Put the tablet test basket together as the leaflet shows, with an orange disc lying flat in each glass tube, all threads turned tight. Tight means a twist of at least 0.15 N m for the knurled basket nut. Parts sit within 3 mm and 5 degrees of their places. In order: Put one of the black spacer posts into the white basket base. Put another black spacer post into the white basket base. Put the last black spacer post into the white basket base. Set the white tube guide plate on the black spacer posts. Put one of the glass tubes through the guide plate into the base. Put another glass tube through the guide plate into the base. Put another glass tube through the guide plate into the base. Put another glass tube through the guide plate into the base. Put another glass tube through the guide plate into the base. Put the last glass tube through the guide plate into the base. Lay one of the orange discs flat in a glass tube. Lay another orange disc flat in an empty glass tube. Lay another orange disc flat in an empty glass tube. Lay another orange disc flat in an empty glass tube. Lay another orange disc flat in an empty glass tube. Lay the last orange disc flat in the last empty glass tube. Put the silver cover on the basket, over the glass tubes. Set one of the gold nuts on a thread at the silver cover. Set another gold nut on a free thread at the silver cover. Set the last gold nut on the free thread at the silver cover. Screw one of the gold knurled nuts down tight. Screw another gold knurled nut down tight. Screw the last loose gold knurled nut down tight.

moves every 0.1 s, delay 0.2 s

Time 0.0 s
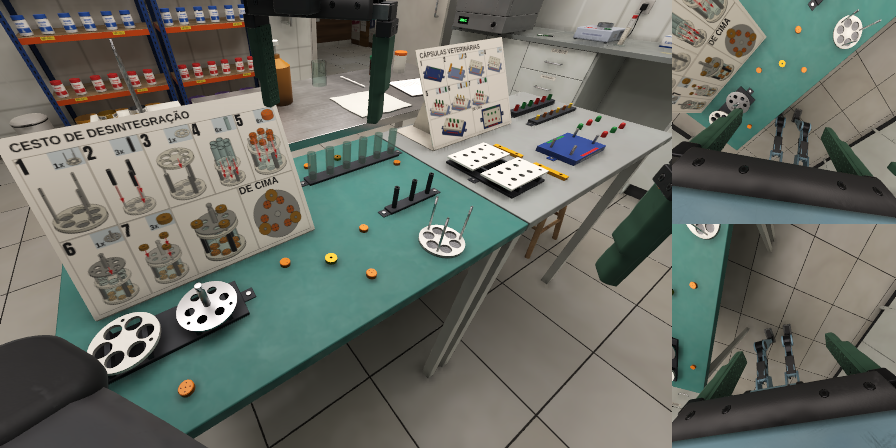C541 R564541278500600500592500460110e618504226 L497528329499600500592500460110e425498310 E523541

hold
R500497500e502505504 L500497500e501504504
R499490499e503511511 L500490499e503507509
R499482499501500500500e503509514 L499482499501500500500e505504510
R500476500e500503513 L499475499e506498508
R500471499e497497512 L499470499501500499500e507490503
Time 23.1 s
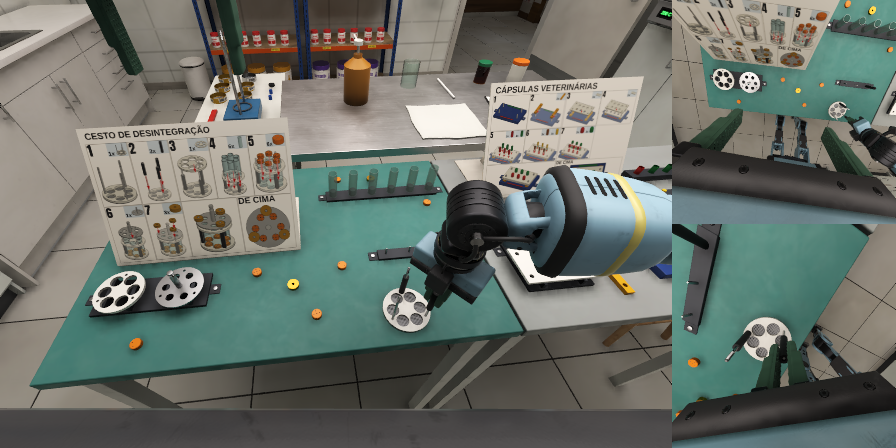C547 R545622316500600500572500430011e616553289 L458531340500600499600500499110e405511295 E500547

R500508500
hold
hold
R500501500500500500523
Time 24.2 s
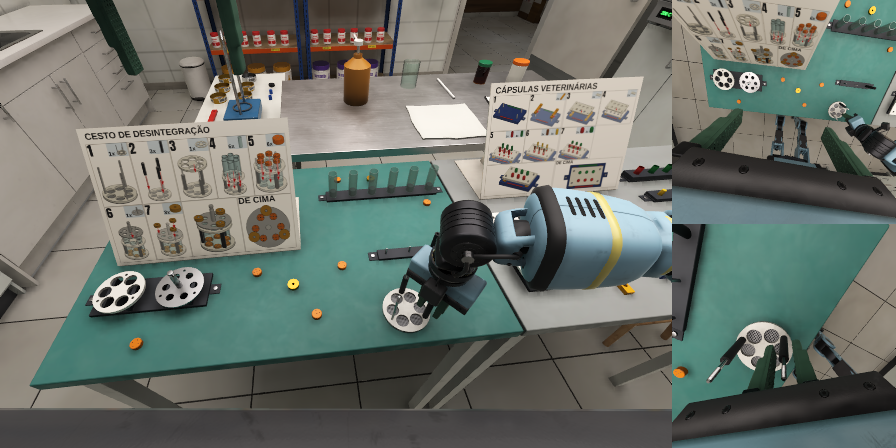C547 R545629316500600500572500430031e615558289 L458532340500600499600500499110e405511295 E500547

R500498500
R500489500
R500477500e502486501
R500465501e503480500
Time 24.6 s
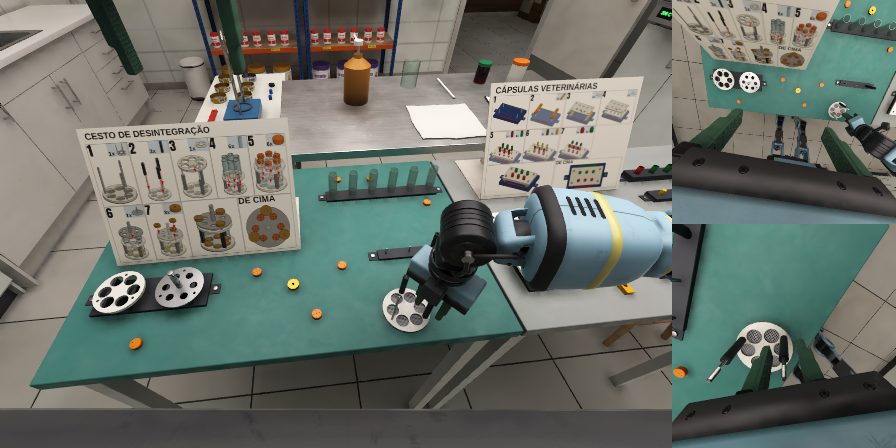C547 R545628316500600500572500430034e615558289 L458531340500600499600500499110e405511295 E500547

R501461502e503480500
R503470509500501500500e501485500
R505485518499502500500
R508497531500502500500
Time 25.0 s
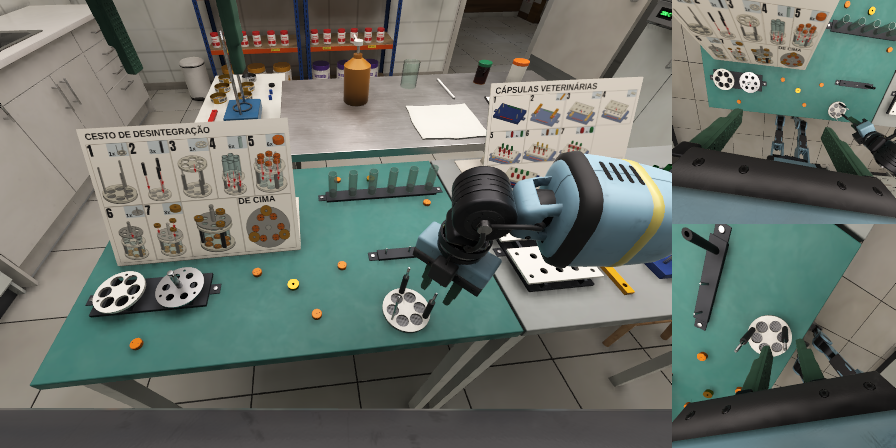C547 R546613317500600501572501430034e617550289 L458531340500600499600500499110e405511295 E500547

R512507539500503499500
R513510543500503500500
R513510543500503500500
R513510543501503500500
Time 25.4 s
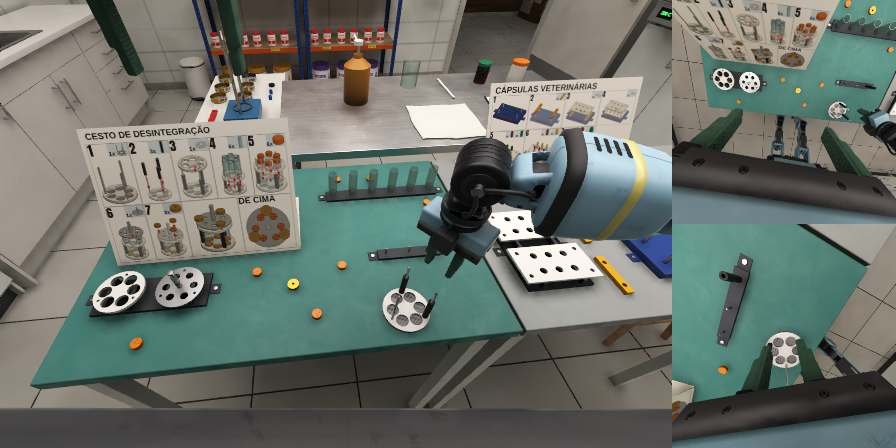C547 R550613331500600500569500427034e615549290 L458532340500600499600500499110e405511295 E500547

R512509543501503500500
R511508538501503500500
R508507530
R506505520501501499500
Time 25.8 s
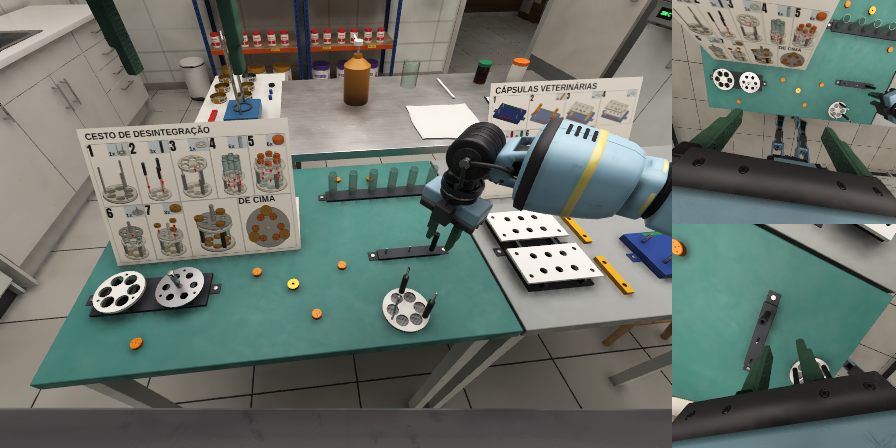C547 R555617349500600500565500424034e609552294 L458532340500600499600500499110e405511295 E500547

R503503511
R502502506500501500500
R501501504
hold
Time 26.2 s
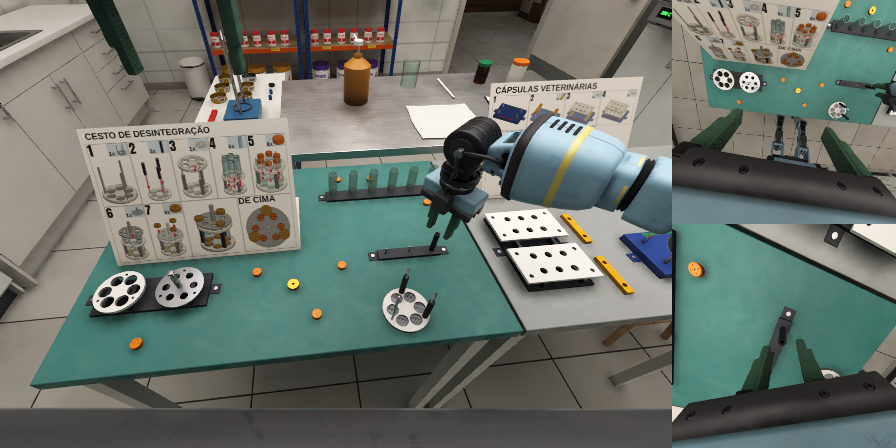C547 R558619357500600500564500423034e604553297 L458532340500600499600500499110e405511295 E500547

R500500501
hold
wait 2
R500508500
R500515500
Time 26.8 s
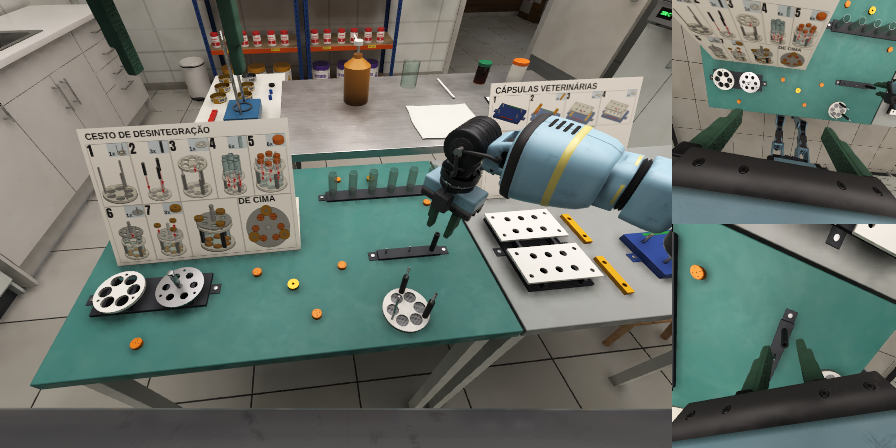C547 R558619358500600500564500423034e604553298 L458532340500600499600500499110e405511295 E500547

R500519499
R501518500
R500513500
R500507500e499499501
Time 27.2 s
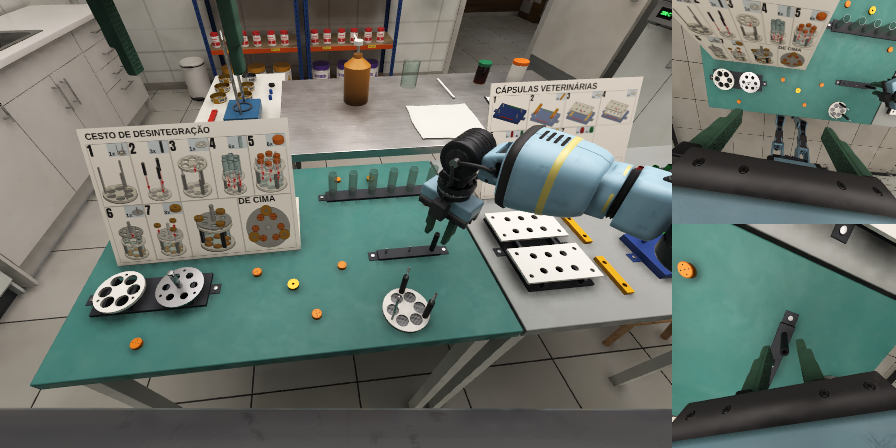C547 R558626358500600500564500423034e603556297 L458532340500600499600500499110e405511295 E500547

hold
hold
hold
R500500500500500500466
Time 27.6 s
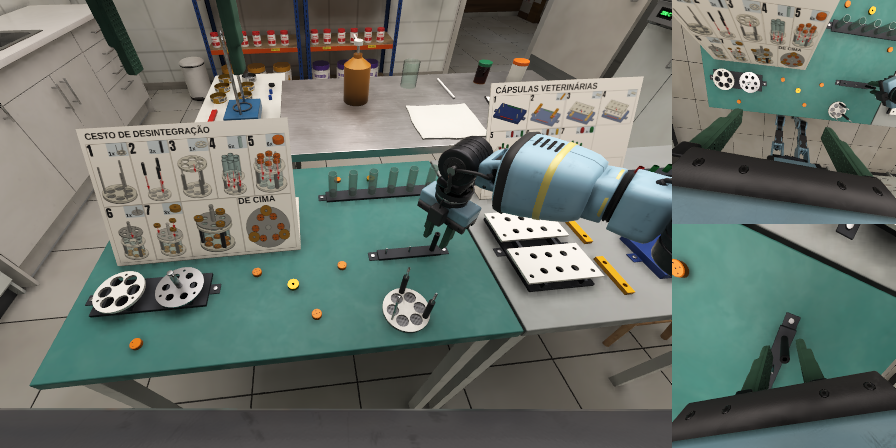C547 R558628358500600500564500423034e602556298 L458531340500600499600500499110e405511295 E500547

hold
hold
hold
hold
hold
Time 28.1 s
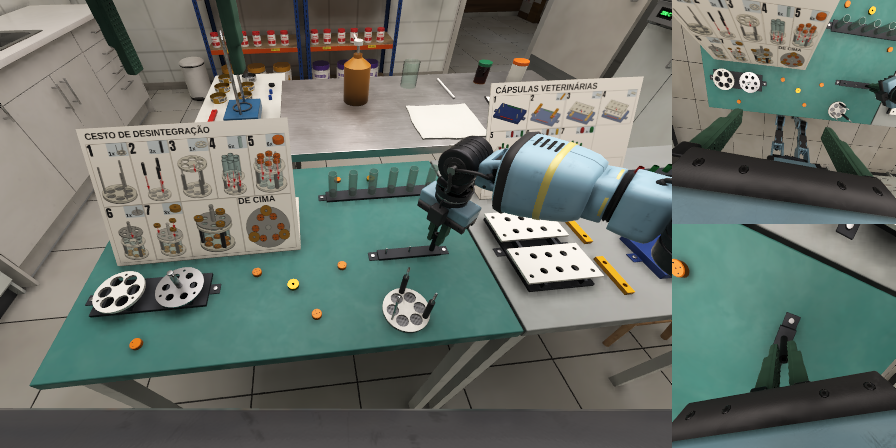C547 R558628358500600500564500423011e602556298 L458531340500600499600500499110e405511295 E500547

R500497500
R500491500
R500483500
R500477500
R497473495
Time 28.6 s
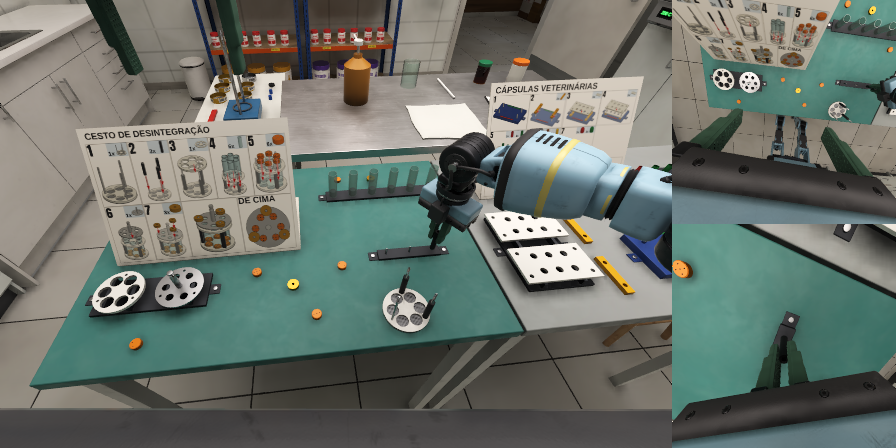C547 R558626358500600500564500423011e603556298 L458531340500600499600500499110e405511295 E500547

R491471486
R485472477500499500500
R480475470
R477478465
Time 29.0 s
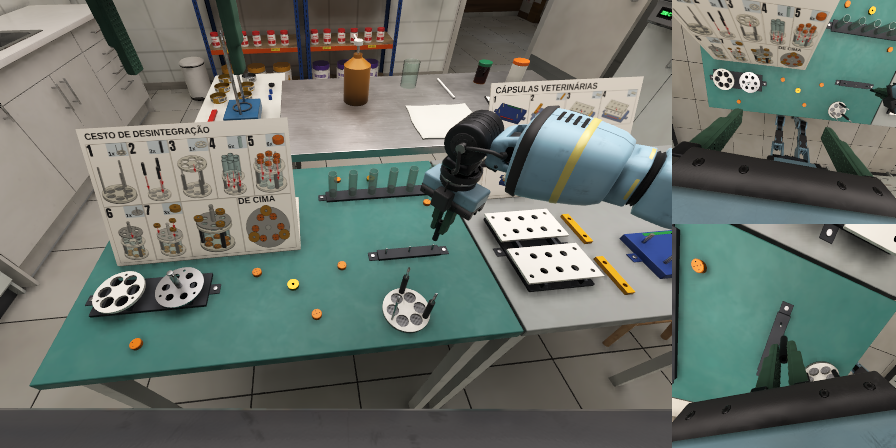C547 R555614354500600500564500423011e605550297 L458531340500600499600500499110e405511295 E500547

R476479463499499500500
R475482463
R474485462499499500500
R473490461
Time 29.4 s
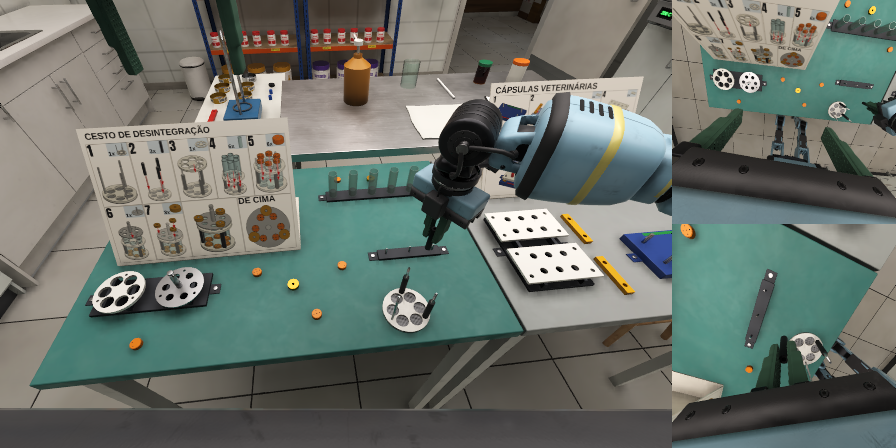C547 R545604338500600500565500424011e608546295 L458531340500600499600500499110e405511295 E500547

R473495460500499500500e493494504
R475498463
R480501469499499500500
R487504480
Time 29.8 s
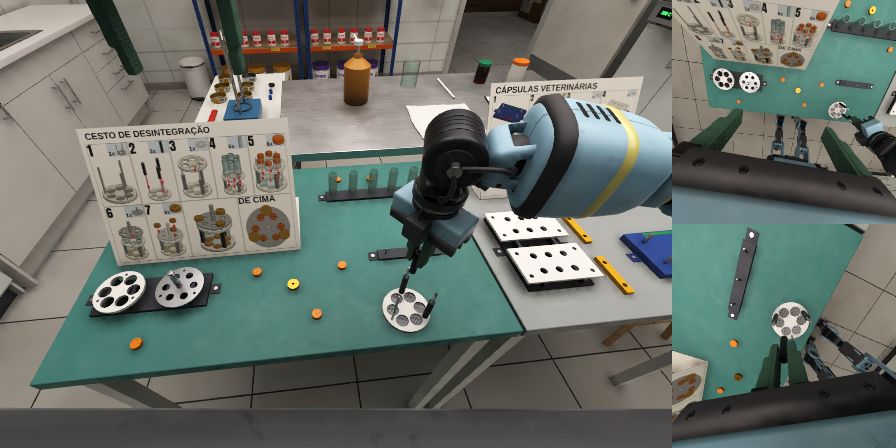C547 R534600322501600501566500425011e607543296 L458531340500600499600500499110e405511295 E500547

R494507492
R499507498500500501500
R500506500
hold
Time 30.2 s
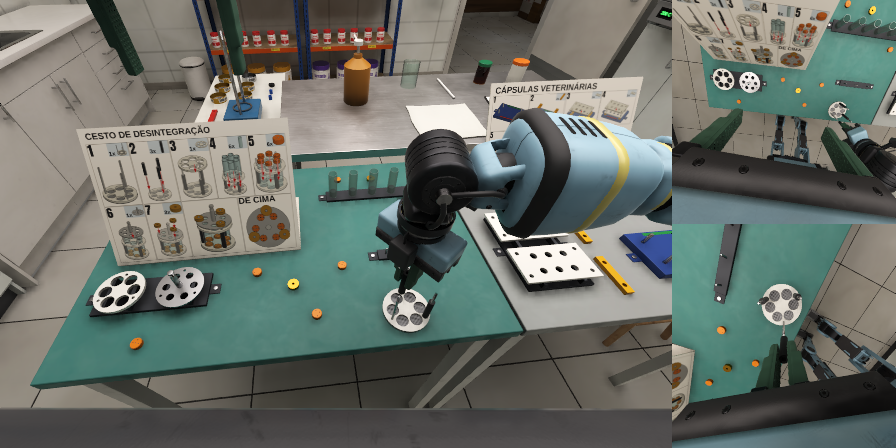C547 R529602314501600500566499425011e603544298 L458532340500600499600500499110e405511295 E500547

hold
hold
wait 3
R500503500
R499505500
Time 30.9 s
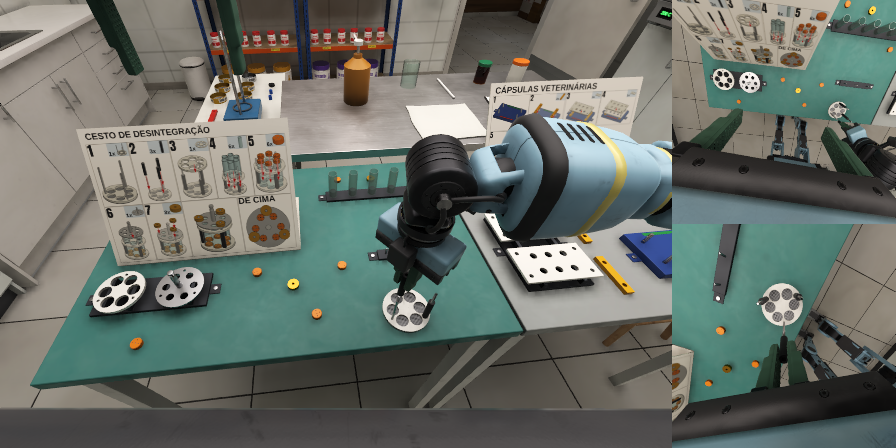C547 R529603314500600500566500425011e604545298 L458532340500600499600500499110e405511295 E500547

R499507500
R500507500
R500507500
R500506500
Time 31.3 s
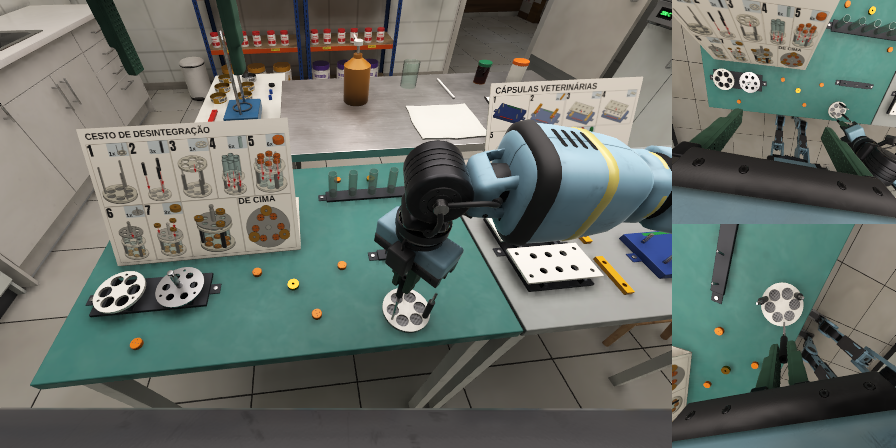C547 R528606314500600500566500425011e603546298 L458532340500600499600500499110e405511295 E500547

hold
hold
R500500500
hold
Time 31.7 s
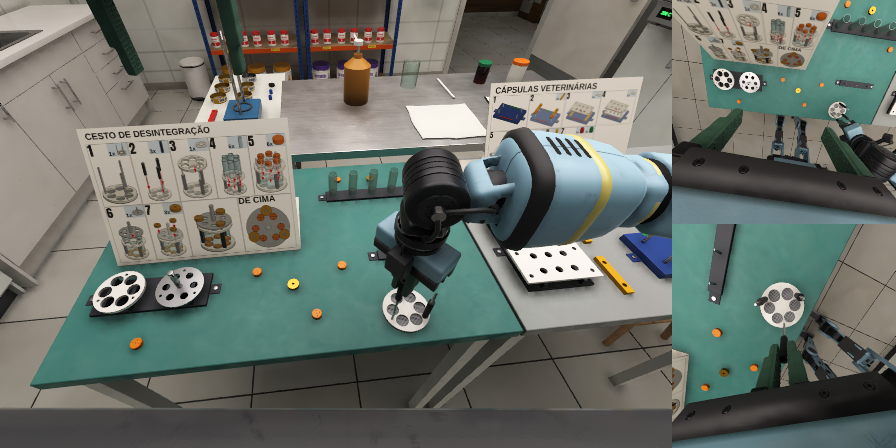C547 R528608314500600500566500425011e603547298 L458532340500600499600500499110e405511295 E500547

R500502500
R500511500
R500521500
R500531500
R500536500
R500534500
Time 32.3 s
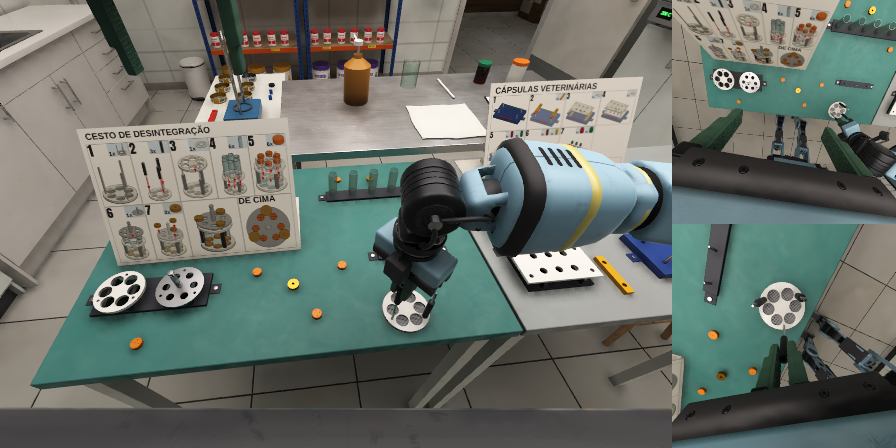C547 R528613315500600500566500425011e603550298 L458532340500600499600500499110e405511295 E500547

R501528499
R500517500
R500508500e498500501
hold
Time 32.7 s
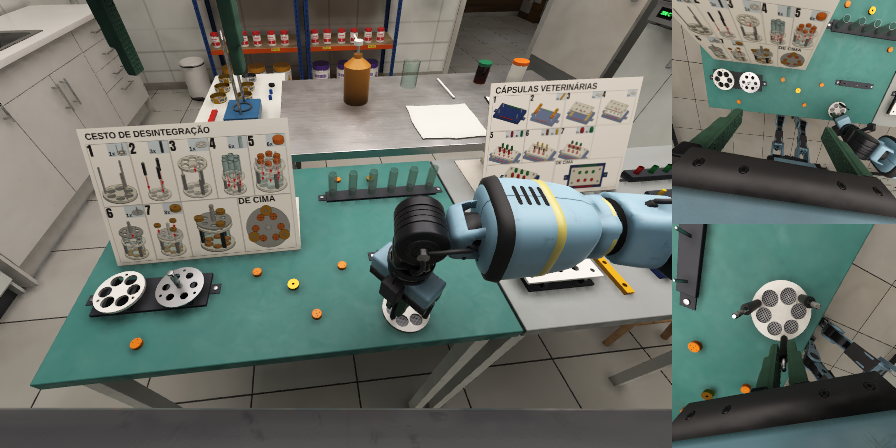C547 R529627314500600500566500425011e602558298 L458532340500600499600500499110e405511295 E500547

hold
hold
R500501500500499500523
hold
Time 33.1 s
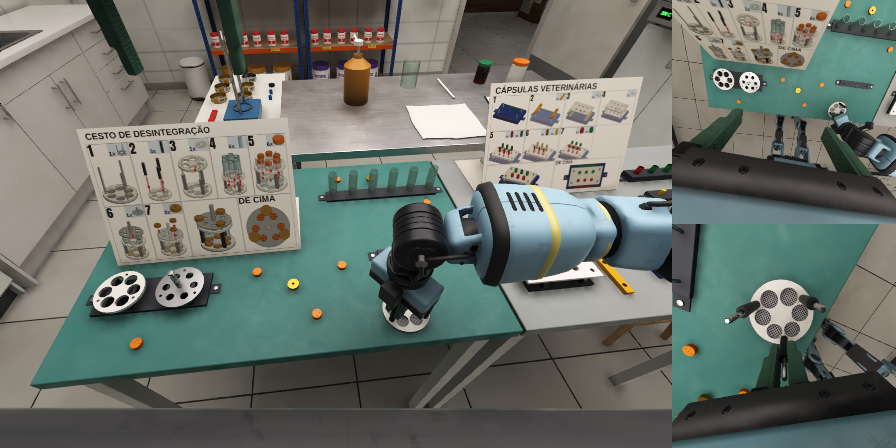C547 R529629315500600500566500425011e602558298 L458532340500600499600500499110e405511295 E500547

R500501500500500500500
hold
hold
hold
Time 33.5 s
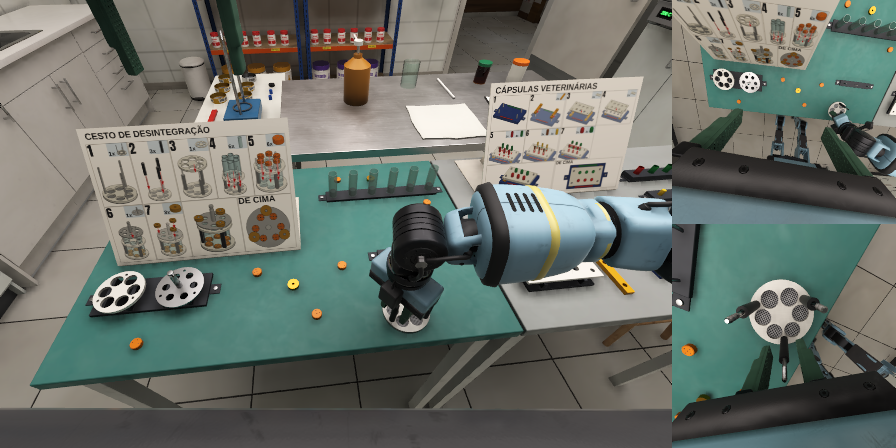C547 R528629314500600500567500426034e602558298 L458532340500600499600500499110e405511295 E500547

R500494500 L497505499500498500500
R500484500 L490513498500494500500e486500493
R500472500 L483523497500489500500e477499487
R499461500 L477530495500485500500e472497482
R507459497 L474535495500483500500e470501481
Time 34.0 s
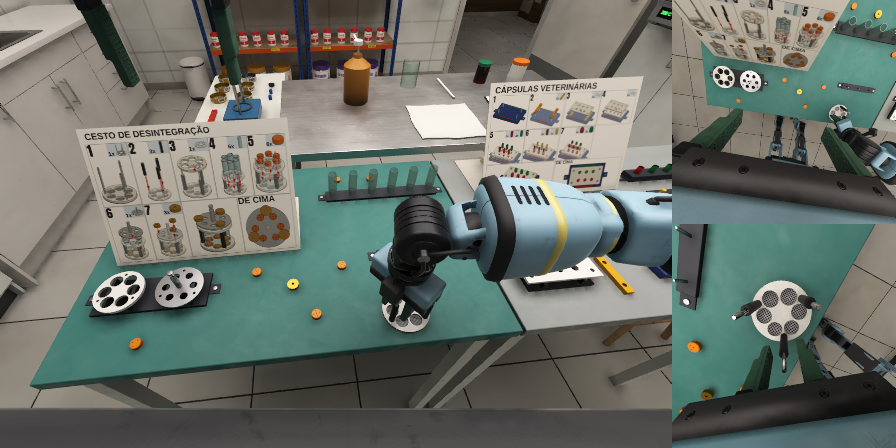C547 R528624314500600500567500426034e602556298 L455536340500600500600500506110e402511294 E500547

R519462493 L472536495500482499500e470510484
R531468488 L473537495500482499500e473517488
R539472485 L474536495500482500500e475515486
R543475484 L474536494500483500500
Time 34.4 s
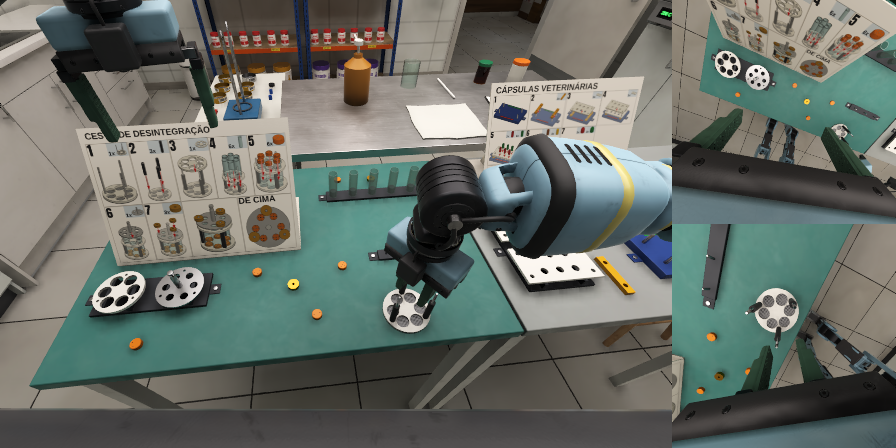C547 R534607312500600501567501426034e607547296 L443551338500600500595500531110e390512287 E500547

R544476483 L473536494500483500500
R543476483 L473536495499482500500
R543475484 L473536495500482500500
R543476484 L473536495500483500500
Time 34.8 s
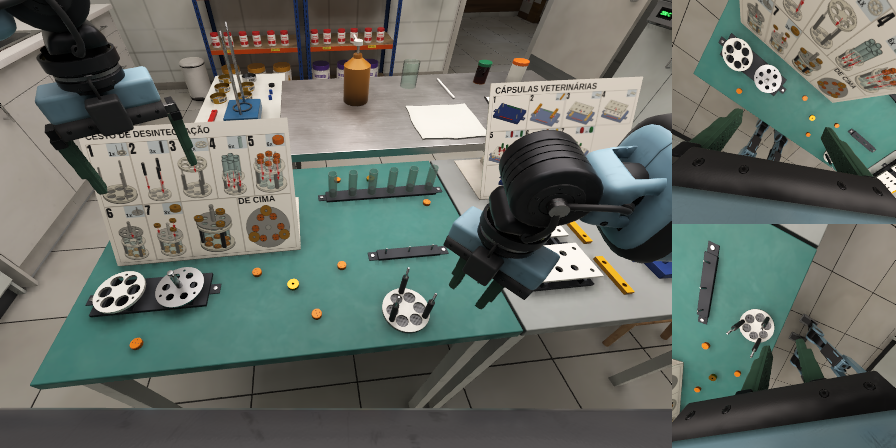C547 R553596305500600501567501426034e624542282 L432567336500600500583500556110e379520281 E500547

R544476483 L473536495500482500500
R538479485 L473536495500482500500
R527485490 L473536495500483500500
R516491495 L473536496500483500500
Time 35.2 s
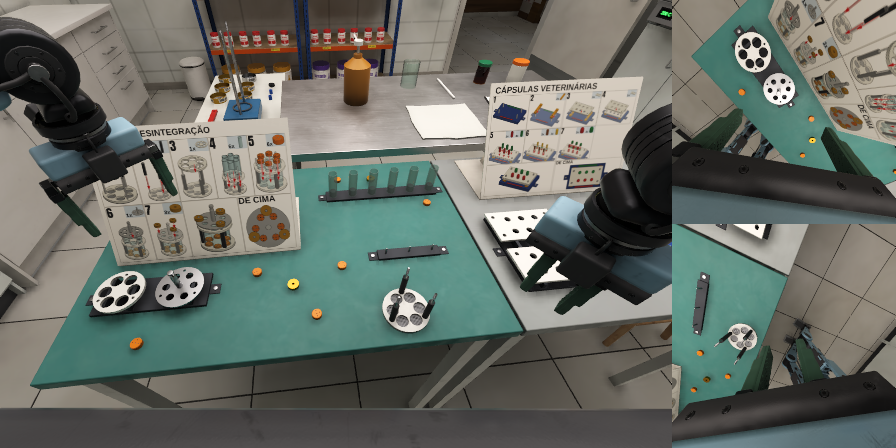C547 R571585297499600501567501426034e637539262 L420583333500600500565500576110e371528274 E500547

L473536496500482500500
R502500500 L473536495500482500500
L473536495500483500500
R500500500 L473536495500482500500
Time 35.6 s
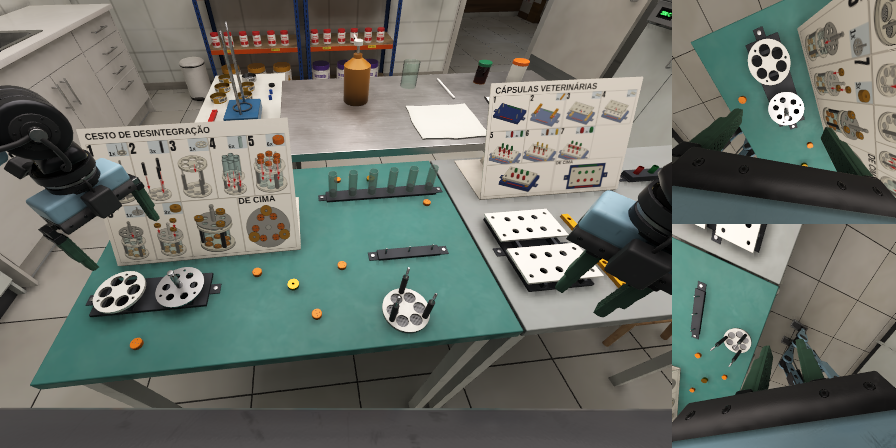C547 R577582295500600500567501426034e641539254 L408599331500600499542500591110e365536268 E500547

L473536495500482500500
L474534496501484500500
L478530496501486500500
L484522497500489500500
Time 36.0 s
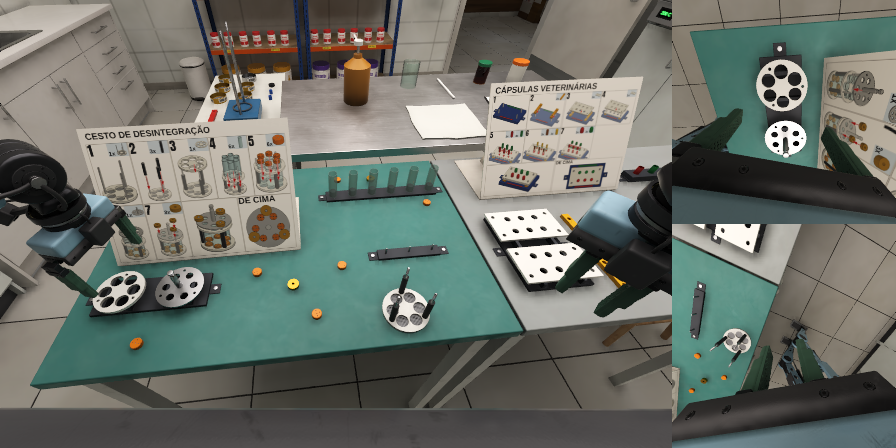C547 R577582295500600500567500426034e641539254 L396615329500600499516501599110e362542262 E500547

L490513498500494500500
L495506499500497500500
L498503500500498500500
L499502500
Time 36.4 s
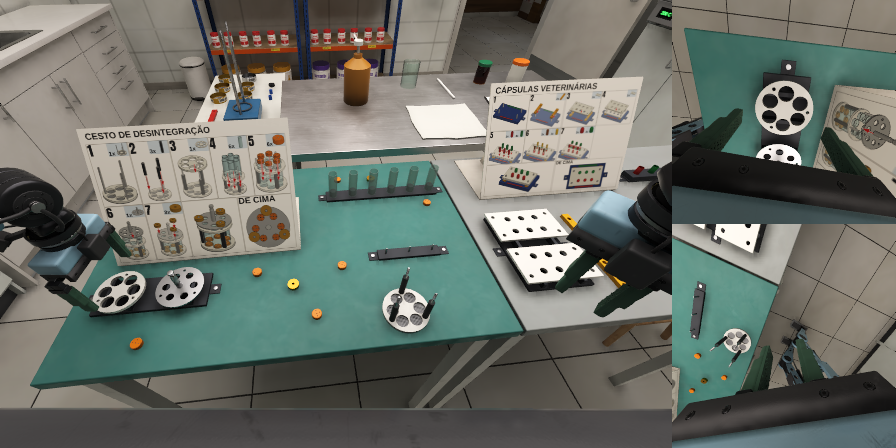C547 R577582295500600500567500426034e641539254 L389624328500600500502500600110e360545260 E500547

hold
hold
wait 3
L499509500e501499503
L498518500
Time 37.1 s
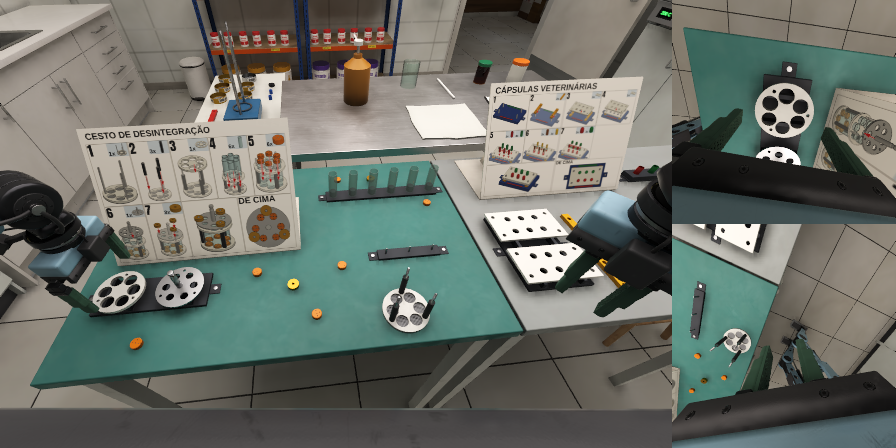C547 R577582295500600500567500426034e641539254 L389624328500600500501500600110e360545259 E500547

L499523501
L500522501
L500515500
L499507500
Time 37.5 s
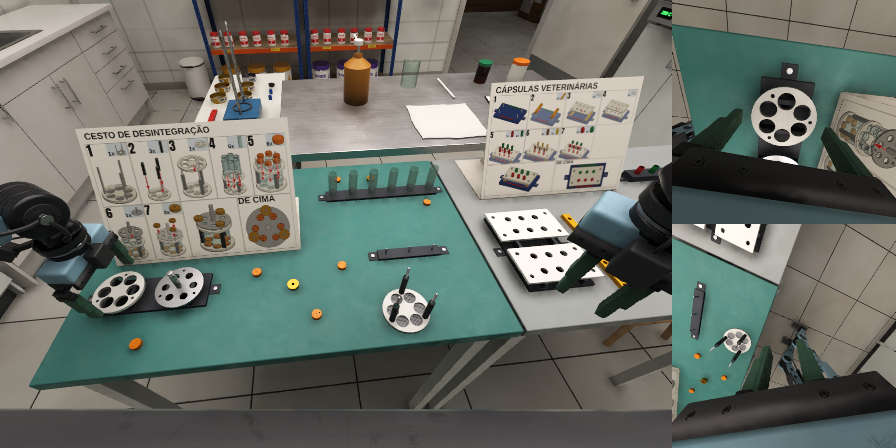C547 R577582295500600500567500426034e641539254 L388631328500600500501500600110e361546261 E500547

L500503500
hold
L500500500
hold
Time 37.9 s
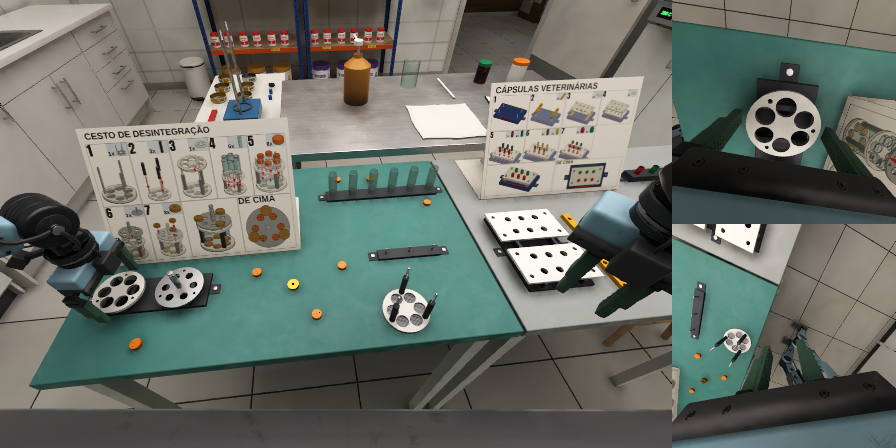C547 R577582295500600500567500426034e641539254 L388635328500600500501500600110e362548262 E500547

L500500500500500500460
L500500500500500500460
L500500500500500500460
L500500500500500500460
L500498500500500500490
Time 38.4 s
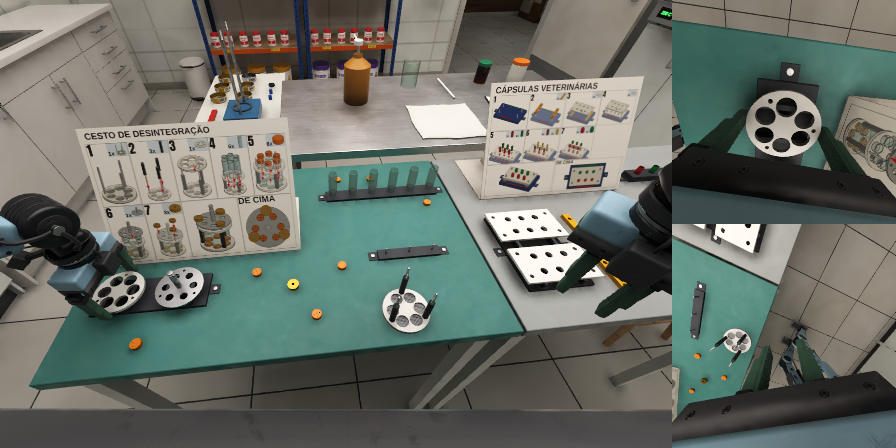C547 R577582295500600500567500426034e641539254 L388635328500600500501500600095e362548262 E500547

L501487500500500500490
L504473500500500500490
L513462499
L525460498
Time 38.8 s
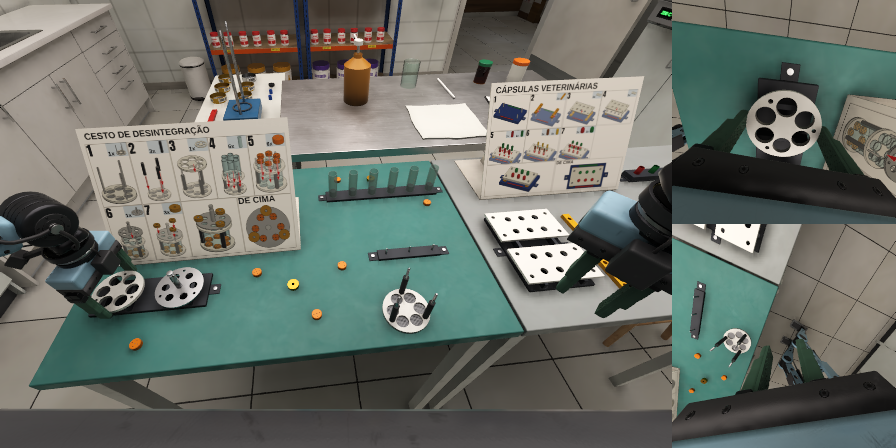C547 R577582295500600500567500426034e641539254 L389633328500600500501500600094e361547261 E500547

L539469498e505488510
L549481497e509490518
L554490497e513493524
L555496497e516496528
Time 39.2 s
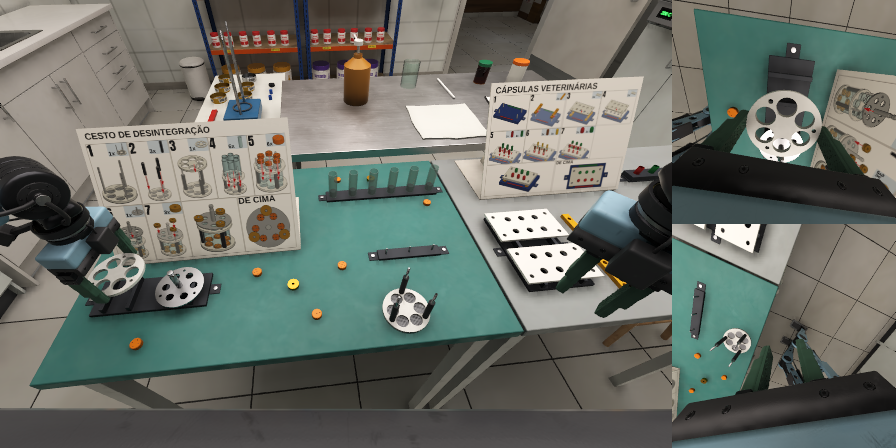C547 R577582295500600500567500426034e641539254 L399617327500600500501500600094e361543262 E500547

L554497498e519496530
L554497497e522496531
L555496497
L555497497
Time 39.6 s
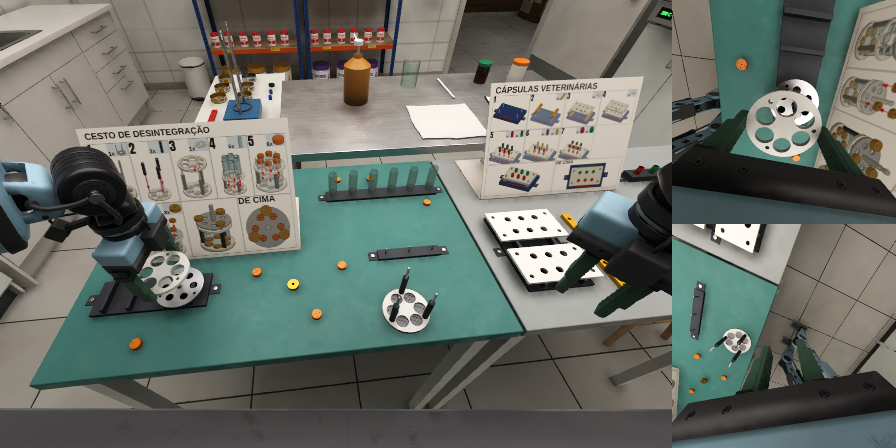C547 R577582295500600500567500426034e641539254 L423614326500600500501500600094e369540274 E500547

L555497497
L554497498
L555497497e539496530
L555497497e542495528
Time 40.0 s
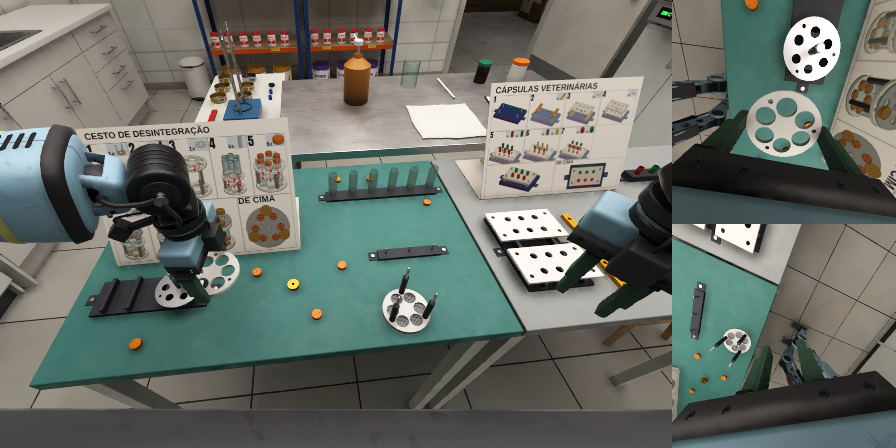C547 R577582295500600500567500426034e641539254 L447613324500600500501500600094e381539288 E500547

L554497498e544498525
L555497497e545500522
L555497497500501500500e547500519
L554497498e548501516
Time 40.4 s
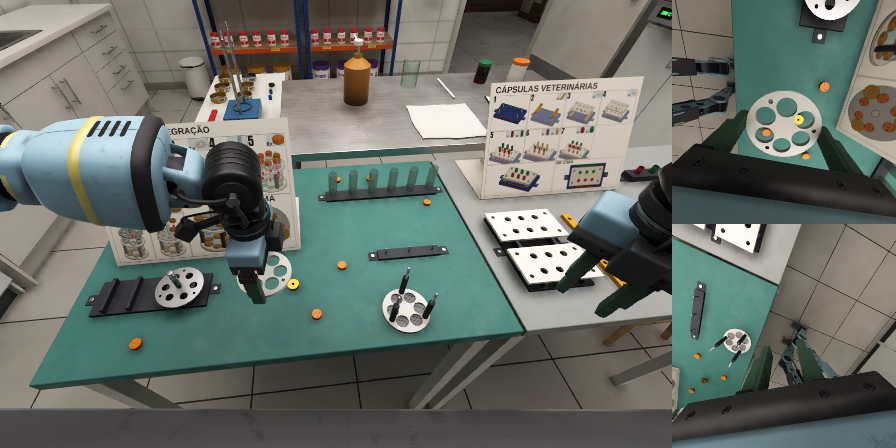C547 R577582295500600500567500426034e641539254 L471612323499600500501500600094e399538300 E500547

L554497498e549501513
L555497497e550502510
L555496498e551502506
L555497497e551503502
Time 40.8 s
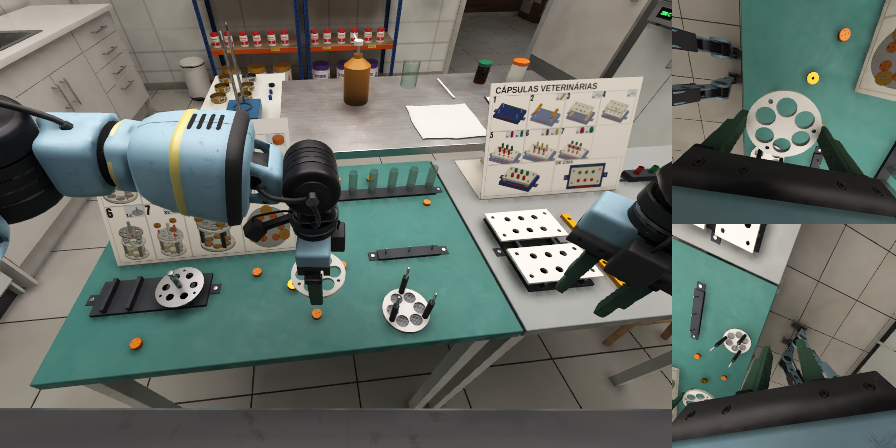C547 R577582295500600500567500426034e641539254 L496611322499600500502500600094e421538308 E500547

L555497497e552503498
L553498498e551503495
L546499498
L537502498
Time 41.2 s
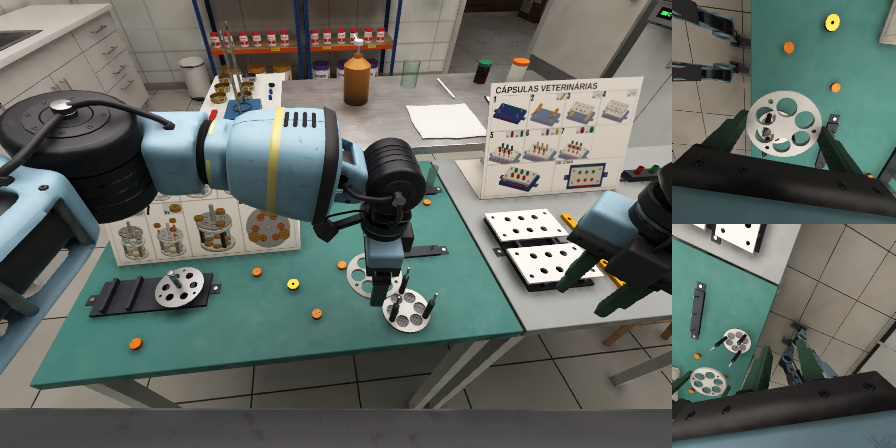C547 R577582295500600500567500426034e641539254 L520609320499600500502500600094e445540309 E500547

L520504500
L506507501
L499506501
L499504500
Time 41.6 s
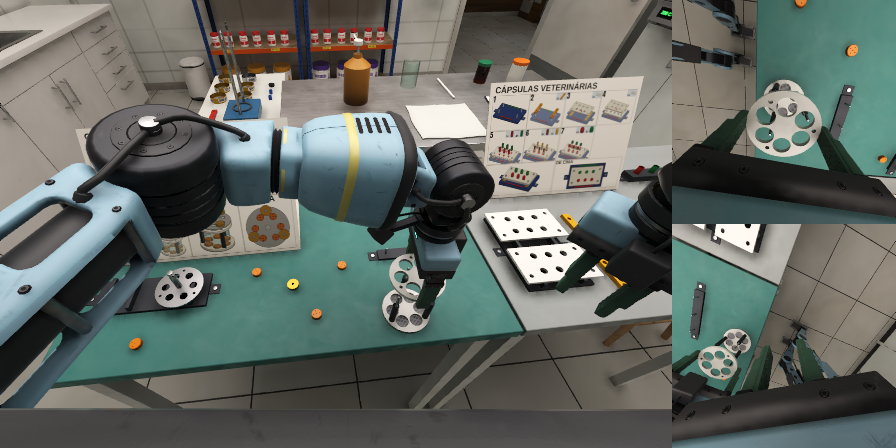C547 R577582295500600500567500426034e641539254 L536610319499600500502500600094e461541306 E500547

L500502500
L500501500
hold
hold
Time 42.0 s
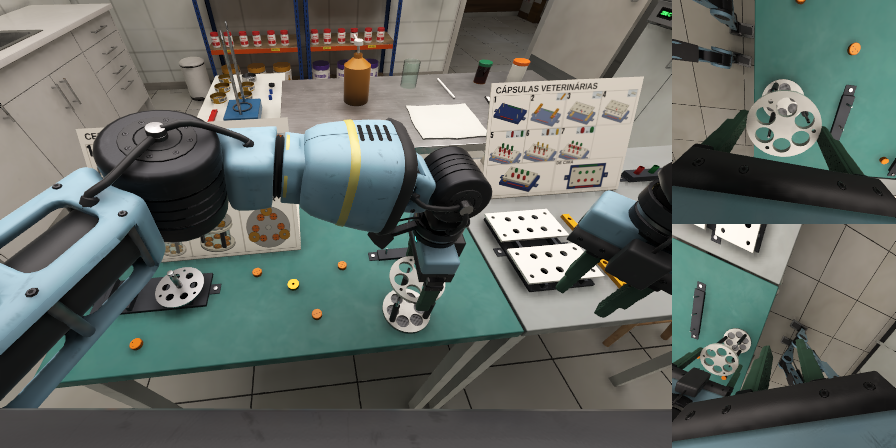C547 R577582295500600500567500426034e641539254 L536612319500600500502500600094e461543306 E500547

hold
L500506500
L501511499
L501511499
L501508500
